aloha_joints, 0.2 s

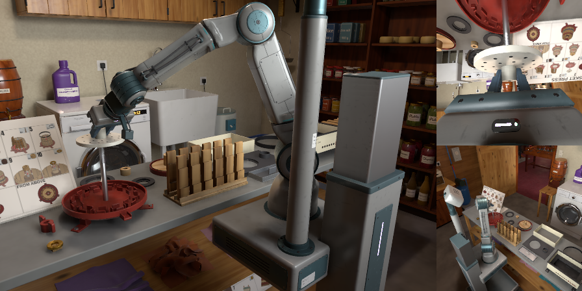R joints -46 16 18 108 -70 48 -79, 449 413 1011, 77 8 -63, -11 99 0, 30. Torso joints 402. Base. Camera -539 772 1265, 74 -61 -28, -63 -78 1
[-0.801, 0.273, 0.314, 1.878, -1.214, 0.844, -1.370, 0.27, 0.402, 0.000, 0.000, 0.000]

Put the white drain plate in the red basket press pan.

[-0.808, 0.291, 0.308, 1.896, -1.248, 0.834, -1.325, 0.00, 0.402, 0.000, 0.000, 0.000]
